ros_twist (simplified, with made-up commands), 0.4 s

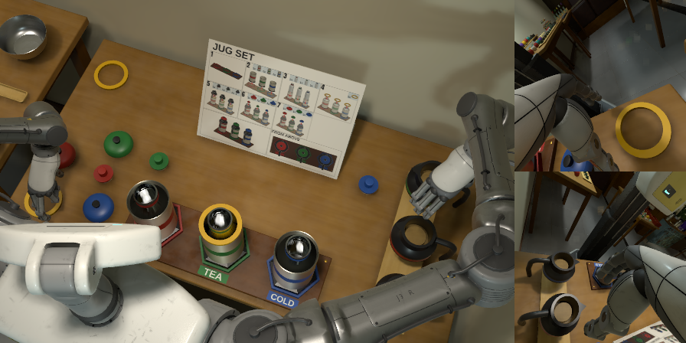R 592 -440 309, -1 0 -100, -86 51 0, 75, tips 11 5 134, 25 97 136, 7 97 136, -11 97 131. L 298 466 75, -2 -2 -100, 96 28 -2, 104, tips 9 10 133, 26 -112 135, 7 -113 135, -11 -43 71. Base. Camera -18 -285 1528, 38 18 -91, 42 -91 0

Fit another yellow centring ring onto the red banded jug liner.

right_twist: {linear: {x: 0.000, y: 0.000, z: 0.000}, angular: {x: 0.00, y: 0.00, z: 0.00}}
right_gripper: {position: 0.076}
right_thumb: {thumb_x: 0.000, thumb_y: 0.000, thumb_z: 0.000}
right_index: {index_x: 0.000, index_y: 0.000, index_z: 0.000}
right_middle: {middle_x: 0.000, middle_y: 0.000, middle_z: 0.000}
right_ring: {ring_x: 0.000, ring_y: 0.000, ring_z: 0.000}
left_twist: {linear: {x: -0.016, y: 0.100, z: -0.063}, angular: {x: 0.01, y: 0.00, z: -0.05}}
left_gripper: {position: 0.104}
left_thumb: {thumb_x: 0.000, thumb_y: 0.000, thumb_z: 0.000}
left_index: {index_x: 0.000, index_y: 0.000, index_z: 0.000}
left_middle: {middle_x: 0.000, middle_y: 0.000, middle_z: 0.000}
left_ring: {ring_x: 0.000, ring_y: 0.000, ring_z: 0.000}
cmd_vel: {linear: {x: 0.000, y: 0.000}, angular: {z: 0.000}}
